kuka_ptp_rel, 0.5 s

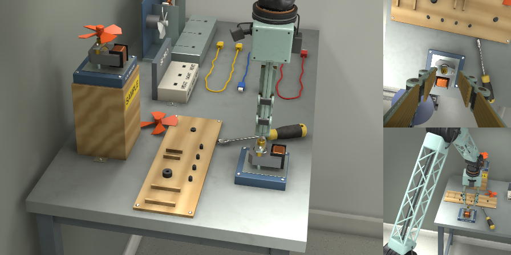R joints 23 30 110 0 39 -26, 676 -273 139, 1 0 -100, 5 -100 0, 53. Torso joints 145. Camera 623 938 841, 15 -84 -52, -98 -19 2

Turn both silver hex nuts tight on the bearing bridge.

PTP_REL {A1 1.09, A2 0.60, A3 -1.00, A4 0.22, A5 0.54, A6 38.03}
GRIP(16.6)
